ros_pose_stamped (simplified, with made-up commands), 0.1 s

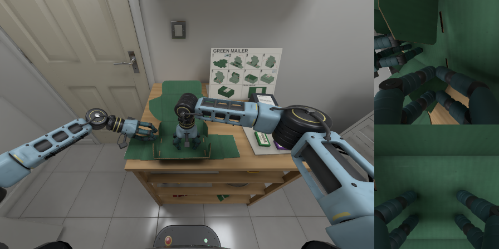R 460 3 18, 0 0 -100, -2 100 0, 50, tips 19 -33 131, 19 33 131, -19 33 131, -19 -33 131. L 492 154 48, 13 -81 -57, 16 58 -80, 0, tips 19 5 131, 19 -8 130, -19 -8 130, -19 6 130. Base. Head 0 47. Camera 131 2 502, 68 0 -73, 0 -100 0
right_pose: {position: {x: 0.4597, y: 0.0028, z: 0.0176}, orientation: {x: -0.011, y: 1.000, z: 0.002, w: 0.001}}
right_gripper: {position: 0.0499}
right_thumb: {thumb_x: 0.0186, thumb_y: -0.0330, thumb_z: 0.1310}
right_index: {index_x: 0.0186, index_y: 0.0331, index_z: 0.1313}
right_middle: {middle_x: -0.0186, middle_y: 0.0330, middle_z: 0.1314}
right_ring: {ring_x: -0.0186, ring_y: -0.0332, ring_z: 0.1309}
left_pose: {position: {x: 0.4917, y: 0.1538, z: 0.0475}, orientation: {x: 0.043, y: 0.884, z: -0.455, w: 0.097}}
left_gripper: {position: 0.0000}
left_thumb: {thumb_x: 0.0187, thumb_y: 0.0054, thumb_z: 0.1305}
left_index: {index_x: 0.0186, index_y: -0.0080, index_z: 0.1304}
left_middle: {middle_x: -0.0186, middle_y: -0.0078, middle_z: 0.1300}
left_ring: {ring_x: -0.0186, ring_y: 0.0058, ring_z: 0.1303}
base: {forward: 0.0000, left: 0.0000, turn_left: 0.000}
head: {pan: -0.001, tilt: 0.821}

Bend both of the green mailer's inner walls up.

right_pose: {position: {x: 0.4604, y: 0.0018, z: 0.0427}, orientation: {x: -0.011, y: 1.000, z: -0.001, w: 0.002}}
right_gripper: {position: 0.0442}
right_thumb: {thumb_x: 0.0193, thumb_y: -0.0310, thumb_z: 0.1313}
right_index: {index_x: 0.0186, index_y: 0.0292, index_z: 0.1310}
right_middle: {middle_x: -0.0186, middle_y: 0.0329, middle_z: 0.1318}
right_ring: {ring_x: -0.0186, ring_y: -0.0337, ring_z: 0.1310}
left_pose: {position: {x: 0.4824, y: 0.1742, z: 0.0768}, orientation: {x: 0.026, y: 0.917, z: -0.394, w: 0.057}}
left_thumb: {thumb_x: 0.0188, thumb_y: 0.0035, thumb_z: 0.1297}
left_index: {index_x: 0.0186, index_y: -0.0046, index_z: 0.1292}
left_middle: {middle_x: -0.0186, middle_y: -0.0061, middle_z: 0.1288}
left_ring: {ring_x: -0.0186, ring_y: 0.0036, ring_z: 0.1290}
head: {pan: 0.001, tilt: 0.820}
